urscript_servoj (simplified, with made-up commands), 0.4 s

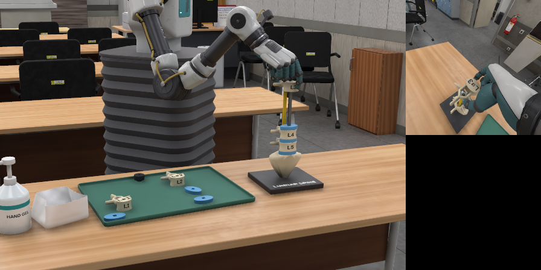R joints 23 13 117 18 -95 32, 522 -247 299, 12 34 -93, 96 -29 2, 35, tips 15 12 124, 15 79 125, 6 45 63, -10 43 56, -22 42 51. Torso joints 387. Base. Camera 969 -1784 575, -40 88 -26, 91 42 1
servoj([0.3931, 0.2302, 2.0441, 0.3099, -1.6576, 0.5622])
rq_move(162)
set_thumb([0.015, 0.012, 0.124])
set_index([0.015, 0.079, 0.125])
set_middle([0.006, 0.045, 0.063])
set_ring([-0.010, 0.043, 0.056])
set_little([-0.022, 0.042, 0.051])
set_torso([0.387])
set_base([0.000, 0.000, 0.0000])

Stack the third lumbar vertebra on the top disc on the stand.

servoj([0.3208, 0.2189, 2.0053, 0.2923, -1.5505, 0.5388])
rq_move(203)
set_thumb([0.016, 0.024, 0.123])
set_index([0.016, 0.066, 0.124])
set_little([-0.021, 0.041, 0.052])
set_base([0.000, 0.000, 0.0003])
